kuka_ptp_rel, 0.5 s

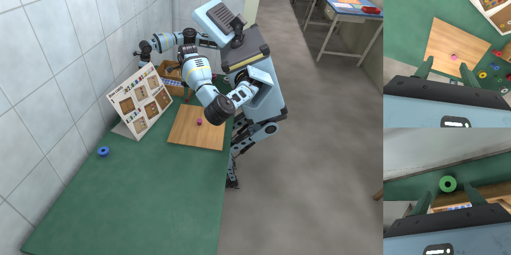R joints 126 14 -109 45 103 -76 40, 708 -182 96, 13 -1 -99, -18 -98 -1, 80. L joints 139 62 -77 122 115 -110 66, 382 286 283, 0 1 -100, 1 -100 -1, 65. Torso joints 374. Base. Camera 335 1215 912, 1 -73 -68, -100 -4 3

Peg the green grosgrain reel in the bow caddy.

R: PTP_REL {A1 -4.36, A2 -1.34, A3 0.46, A4 -3.16, A5 -1.77, A6 2.81, A7 -1.17}
